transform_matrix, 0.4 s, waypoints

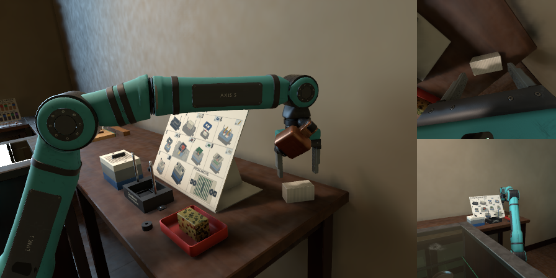R 825 -281 87, 0 0 -100, 88 -47 0, 91. Camera 250 -765 407, 50 82 -27, 84 -54 -10
matrix: 0.474 0.881 0.000 0.825 0.881 -0.474 -0.001 -0.281 -0.001 0.001 -1.000 0.087; gripper: 0.091

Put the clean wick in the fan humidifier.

matrix: 0.474 0.881 0.001 0.825 0.881 -0.474 -0.001 -0.282 -0.001 0.001 -1.000 0.047
